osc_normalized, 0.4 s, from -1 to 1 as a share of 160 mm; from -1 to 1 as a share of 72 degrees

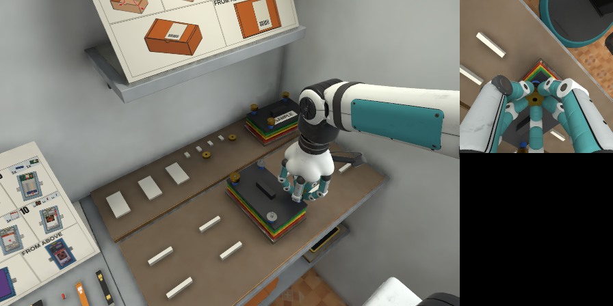R 407 -64 122, 0 -1 -100, 19 98 -1, 19, tips 0 -19 146, 16 -5 146, 9 13 146, -10 14 147, -18 -6 147. Base. Camera 186 309 648, 57 -42 -70, -60 -80 -1

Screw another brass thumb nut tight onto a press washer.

[-0.001, -0.003, -0.027, 0.000, 0.000, 0.000, 0.95, 0.000, 0.000, 0.000, 0.000, 0.000, 0.000, 0.000, 0.000, 0.000, 0.000, 0.000, 0.000, 0.000, 0.000, 0.000, 0.000, 0.000, 0.000]
